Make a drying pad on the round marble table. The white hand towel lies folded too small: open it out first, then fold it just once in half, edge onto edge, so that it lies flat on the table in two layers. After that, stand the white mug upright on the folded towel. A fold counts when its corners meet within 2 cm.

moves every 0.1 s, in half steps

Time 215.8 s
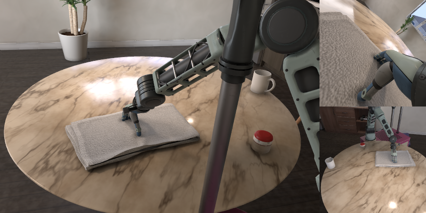C530 R480643461500600500447500585081t513485600i517592602m503595602r489592602l477587586e572535401

R464500543500494500500t500523506i500487504m500494502r500498501
R465500544500494500500t500515503i500492502m500497501r500499500
R464502543499492502500t500509502i500494503m500496502r500495500l499499500
R464504546500492500500t501501501i500499502m500499502
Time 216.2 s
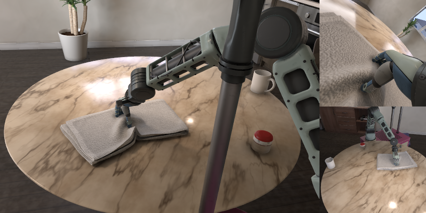C530 R472643471500600500443500582073t512500605i517582606m503588604r490587602l477584588e570542410

R465502544500492500500t500498501i500498501m500498502r500495500l499498501
R465504544500492500500t500504501i500494499m500493501r500489500l500494503
R466504542500494500500t500505501i500495499
R471504533500496500500t500504500i501499498
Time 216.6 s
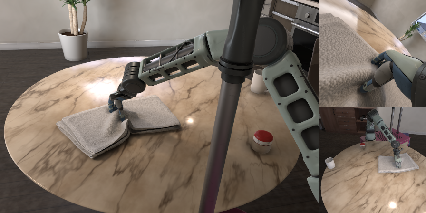C530 R465643479500600500439500579068t512498605i517575606m503581605r490577602l477578591e568550418

R479506525500496500500t500502500m500501500r500498500
R492504511m500501500r500498500l500499500
Ri500501500l500498501
R501504498
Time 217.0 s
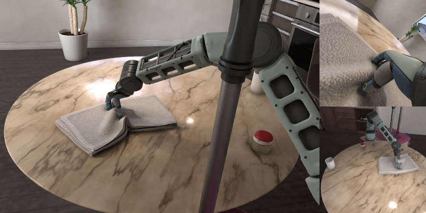C530 R463643483500600500438500578069t512496604i518576605m504579605r490575602l477576591e567554421

hold
R501496498t500503500
R501478498
R497460498500498500500t500509501i500498500m500499500r500499500
